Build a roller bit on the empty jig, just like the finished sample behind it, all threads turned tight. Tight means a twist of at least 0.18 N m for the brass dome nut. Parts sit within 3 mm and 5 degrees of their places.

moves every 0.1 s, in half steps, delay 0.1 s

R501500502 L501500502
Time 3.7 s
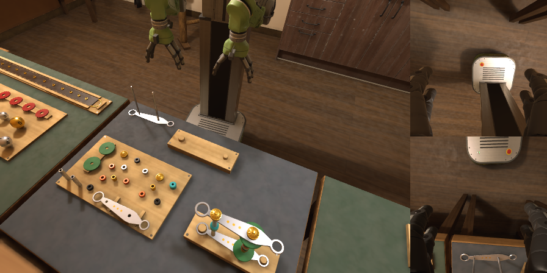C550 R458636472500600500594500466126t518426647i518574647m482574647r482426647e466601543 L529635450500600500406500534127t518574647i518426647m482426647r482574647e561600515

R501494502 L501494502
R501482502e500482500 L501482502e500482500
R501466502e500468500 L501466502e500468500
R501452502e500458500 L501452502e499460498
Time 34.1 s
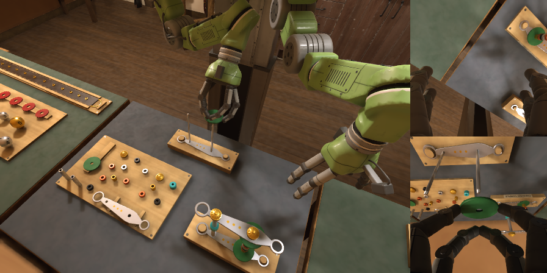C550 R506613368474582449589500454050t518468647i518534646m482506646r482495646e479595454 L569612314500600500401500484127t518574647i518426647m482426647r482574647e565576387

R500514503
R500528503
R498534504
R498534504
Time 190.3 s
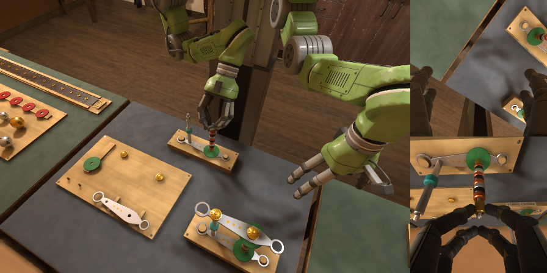C550 R505625368474582449589500454010t518489647i518515646m482504646r482493646e478607454 L569612314500600500401500484127t518574647i518426647m482426647r482574647e565576387

R498504504t500499500i500501500m500501500r500499500
Rt500499500i500501500m500501500r500499500
Rt500498500i500502500m500502500r500498500
R500498503t500498500i500502500m500502500r500498500
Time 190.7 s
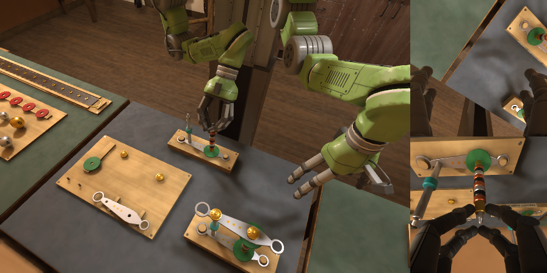C550 R505626368474582449589500455013t518488647i518517646m482506647r482491647e478608454 L569612314500600500401500484127t518574647i518426647m482426647r482574647e565576387

Rt500495500i500505500m500507500r500493500
Rt500492500i500508500m500514500r500489500
Ri500506500
Ri500502500
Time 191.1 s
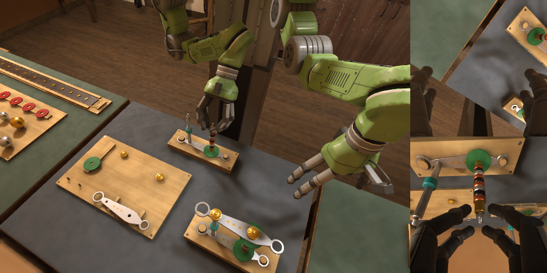C550 R505626368474582449589500455025t518481647i518523646m482515647r482484646e478608454 L569612314500600500401500484127t518574647i518426647m482426647r482574647e565576387

Ri500499500r500497500
Ri500497500
hold
hold
R497482502500502500500t500495500i500505500m500506500r500494500
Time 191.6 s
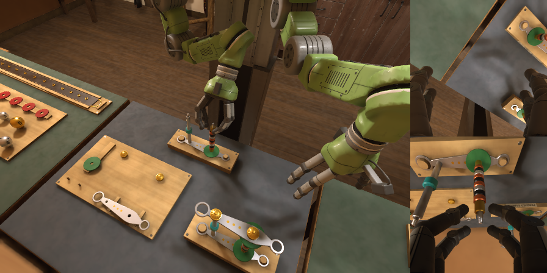C550 R505626368474582449589500455027t518479647i518522646m482521647r482479647e478608454 L569612314500600500401500484127t518574647i518426647m482426647r482574647e565576387

R488464501t500489500i500511500m500512500r500489500
R464456499500504500500t500484500i500516500m500516500r500484500
R439458496500508500500t500484500i500516500m500517500r500483500
R414470492500510500500
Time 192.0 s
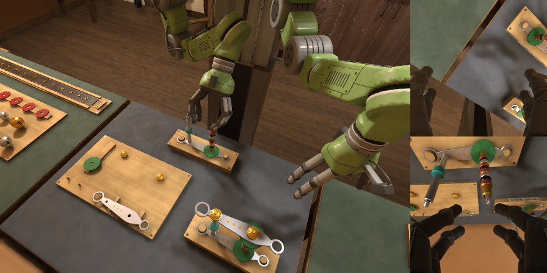C550 R500618367473582449588500452051t518466647i518533647m482533647r482468647e479607453 L569612314500600500401500484127t518574647i518426647m482426647r482574647e565576387

R397486490500508500500
R392494489498508501500i500503500
R391498492500508503500
R391498492500508503500
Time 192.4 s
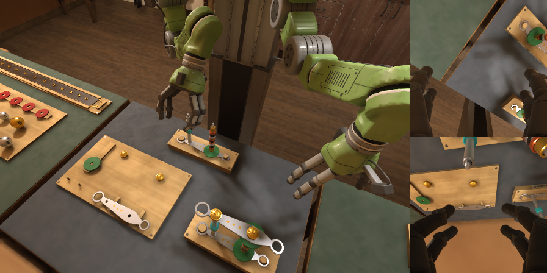C550 R475616364470582452585500447067t518458647i518542647m482542647r482458647e476607456 L569612314500600500401500484127t518574647i518426647m482426647r482574647e565576387

R392498489498508501500
R393502488498508501500
R394510490500510500500
R397524490500510500500
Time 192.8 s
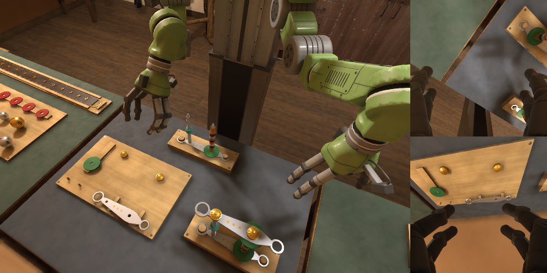C550 R454616362467582453582500443068t518458647i518542647m482542647r482458647e475607456 L569612314500600500401500484127t518574647i518426647m482426647r482574647e565576387

R400538490500508503500
R408554491500508503500
R414564492498508501500
R418572491498508501500
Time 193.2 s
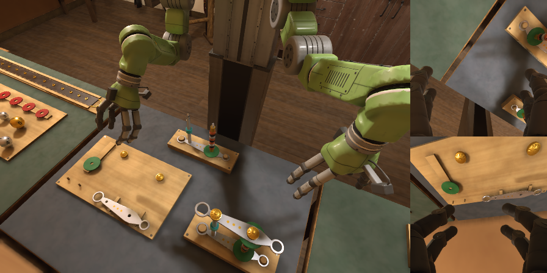C550 R433626360465582456578500438068t518458647i518542647m482542647r482458647e475608454 L569612314500600500401500484127t518574647i518426647m482426647r482574647e565576387

R421574492498508501500
R422574493498508501500
R422574493498508501500
R430568493500508500500
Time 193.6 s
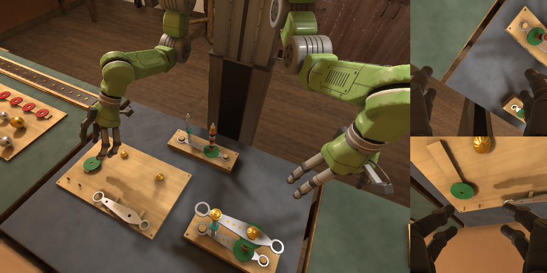C550 R416642358462582457574500433068t518458647i518542647m482542647r482458647e473609452 L569612314500600500401500484127t518574647i518426647m482426647r482574647e565576387

R442556493500506500500
R459540496498504501500
R476524498
R490510500
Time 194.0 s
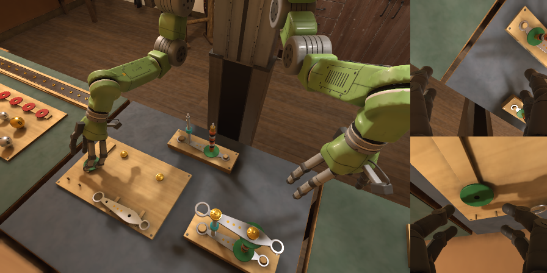C550 R404653356460582459572500430068t518458647i518542647m482542647r482458647e470609448 L569612314500600500401500484127t518574647i518426647m482426647r482574647e565576387

R498502501
hold
hold
hold
hold
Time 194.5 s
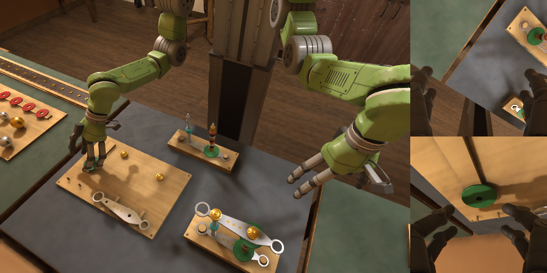C550 R403653356460582459572500430068t518458647i518542647m482542647r482458647e469609447 L569612314500600500401500484127t518574647i518426647m482426647r482574647e565576387

hold
hold
R501498502
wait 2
R500512500
R500524500
R498524501
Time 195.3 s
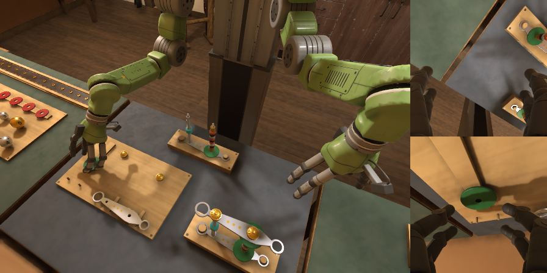C550 R403655356460582459572500430068t518458647i518542647m482542647r482458647e469609447 L569612314500600500401500484127t518574647i518426647m482426647r482574647e565576387

R500520503
R501512502500502500500
R501502502
hold
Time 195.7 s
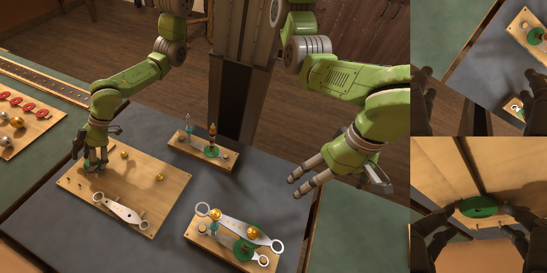C550 R403659356460582459571500430067t518458647i518542647m482542647r482458647e469609447 L569612314500600500401500484127t518574647i518426647m482426647r482574647e565576387

Rt500503500i500497500m500497500r500503500
Rt500505500i500495500m500495500r500505500
hold
Rt500505500i500495500m500495500r500505500
Rt500505500i500495500m500495500r500505500
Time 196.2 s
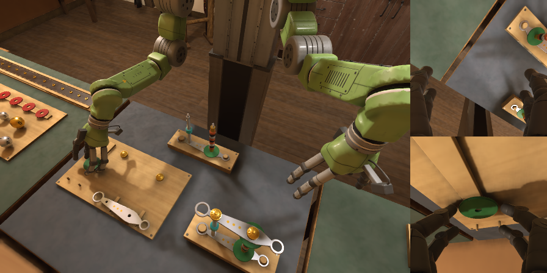C550 R403659356460582459571500430061t518462647i518539647m482538647r482462647e469609447 L569612314500600500401500484127t518574647i518426647m482426647r482574647e565576387

Rt500505500i500495500m500495500r500505500
Rt500506500i500495500m500495500r500505500
Rt500501500i500499500m500495500r500505500
Rm500495500r500505500
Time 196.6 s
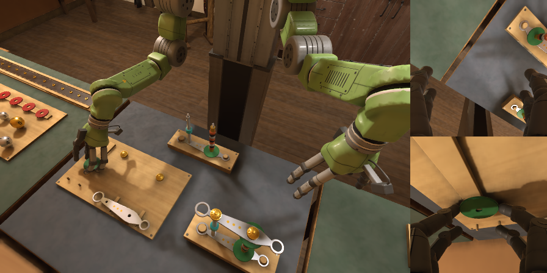C550 R403659356460582459571500430053t518467647i518536647m482533647r482467647e469609447 L569612314500600500401500484127t518574647i518426647m482426647r482574647e565576387

Rm500495500r500505500
Rm500494500r500505500
Rm500494500r500505500
Rm500494500r500505500
